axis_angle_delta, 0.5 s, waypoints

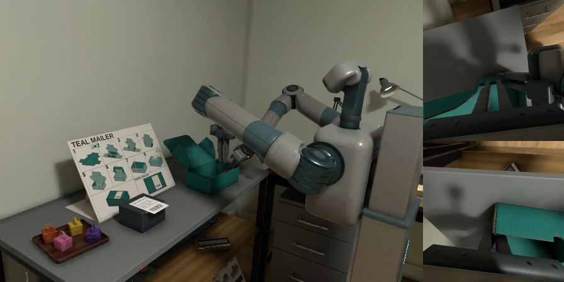R 600 -106 808, 59 2 -81, -3 100 0, 10. L 625 -101 872, 1 -7 -100, -100 -3 -1, 18. Camera -251 1096 1369, 60 -75 -27, -77 -63 5

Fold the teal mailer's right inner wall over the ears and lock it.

right position: 0.2 0.0 -0.7; rotation: 0.33 0.95 0.02 0.3; gripper: 2.6
left position: 0.0 1.9 1.8; rotation: 0.93 0.37 -0.04 1.0
